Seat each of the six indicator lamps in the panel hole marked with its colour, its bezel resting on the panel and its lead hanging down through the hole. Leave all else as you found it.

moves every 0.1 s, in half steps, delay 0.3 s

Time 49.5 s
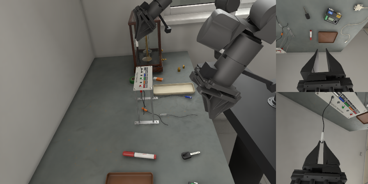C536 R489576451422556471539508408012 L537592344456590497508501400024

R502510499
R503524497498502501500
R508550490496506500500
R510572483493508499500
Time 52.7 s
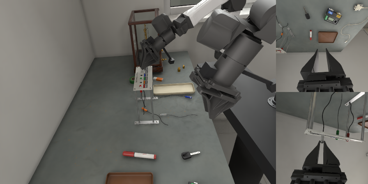C536 R490611452418550473531500405012 L537592344456590497508501400024

R501518502
R501512502499500498500
hold
hold
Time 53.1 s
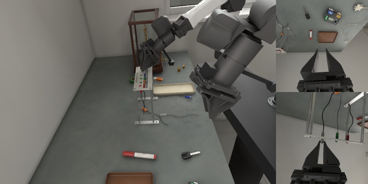C536 R490614452418551472532498405012 L537592344456590497508501400024

R501504502500500500510
hold
hold
hold
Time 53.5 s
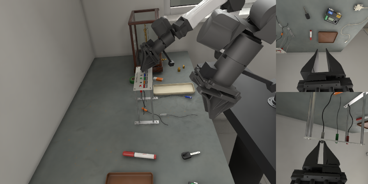C536 R490615452419551471532497405014 L537592344456590497508501400024

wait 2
R509496500505498496500
R517488499508494494500
R530480499516490493500
R539476500523484492500
R548482498529478491500
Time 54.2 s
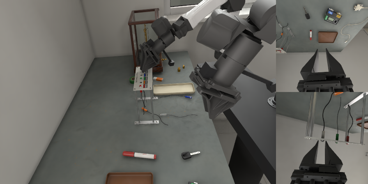C536 R491614452419552471533499406022 L537592344456590497508501400024

R550492499533474490500
R552506499534472487500
R552514499532472488503
R552520499533472490500
